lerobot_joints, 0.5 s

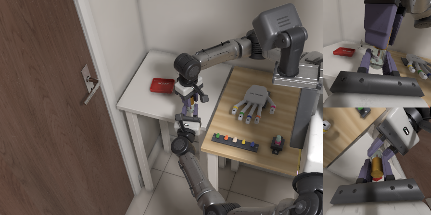R joints 59 49 -57 110 73 -103 84, 492 -267 944, 0 0 -100, 52 85 0, 26. L joints 37 -8 -58 61 140 -34 71, 491 -268 894, 7 -98 21, -100 -7 0, 31. Torso joints 314. Base. Camera 166 752 2131, 27 -61 -75, -95 -29 -11
{"right_j1.pos": 58.6, "right_j2.pos": 49.4, "right_j3.pos": -57.4, "right_j4.pos": 109.7, "right_j5.pos": 73.4, "right_j6.pos": -103.3, "right_j7.pos": 84.2, "right_grip.pos": 28, "left_j1.pos": 37.3, "left_j2.pos": -8.2, "left_j3.pos": -58.2, "left_j4.pos": 61.4, "left_j5.pos": 139.6, "left_j6.pos": -34.3, "left_j7.pos": 70.7, "left_grip.pos": 33, "t1.pos": 314.0, "forward.pos": 0.0, "left.pos": 0.0, "turn_left.pos": 0.0}

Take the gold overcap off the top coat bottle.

{"right_j1.pos": 65.2, "right_j2.pos": 50.8, "right_j3.pos": -61.2, "right_j4.pos": 110.1, "right_j5.pos": 78.4, "right_j6.pos": -103.5, "right_j7.pos": 86.0, "right_grip.pos": 0, "left_j1.pos": 37.3, "left_j2.pos": -8.2, "left_j3.pos": -58.1, "left_j4.pos": 61.3, "left_j5.pos": 139.6, "left_j6.pos": -34.4, "left_j7.pos": 70.6, "left_grip.pos": 0, "t1.pos": 314.3, "forward.pos": 0.0, "left.pos": 0.0, "turn_left.pos": 0.0}
